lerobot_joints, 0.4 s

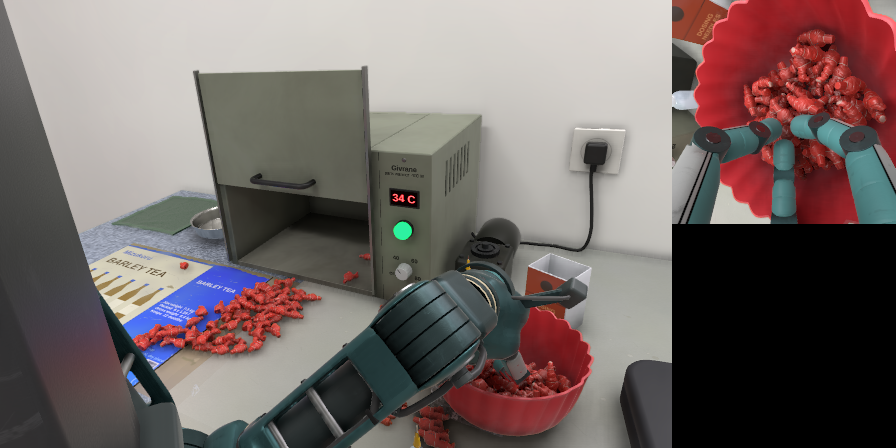R joints 106 8 122 50 -73 143, 103 -449 66, 32 -46 -83, -46 69 -56, 11, tips 0 -11 152, 14 8 153, -13 7 153. Torso joints 546. Camera -256 -140 441, 87 -30 -40, -36 -93 -7
{"j1.pos": 105.6, "j2.pos": 8.1, "j3.pos": 122.2, "j4.pos": 50.1, "j5.pos": -72.9, "j6.pos": 142.8, "grip.pos": 7, "thumb_x.pos": 0.0, "thumb_y.pos": -11.1, "thumb_z.pos": 151.9, "index_x.pos": 13.5, "index_y.pos": 7.8, "index_z.pos": 152.8, "middle_x.pos": -12.5, "middle_y.pos": 7.2, "middle_z.pos": 153.0, "t1.pos": 546.4}

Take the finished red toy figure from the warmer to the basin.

{"j1.pos": 106.7, "j2.pos": 12.0, "j3.pos": 128.1, "j4.pos": 49.2, "j5.pos": -79.8, "j6.pos": 149.9, "grip.pos": 27, "thumb_x.pos": 0.0, "thumb_y.pos": -28.3, "thumb_z.pos": 152.2, "index_x.pos": 25.5, "index_y.pos": 14.8, "index_z.pos": 152.8, "middle_x.pos": -24.5, "middle_y.pos": 14.2, "middle_z.pos": 153.0, "t1.pos": 546.4}
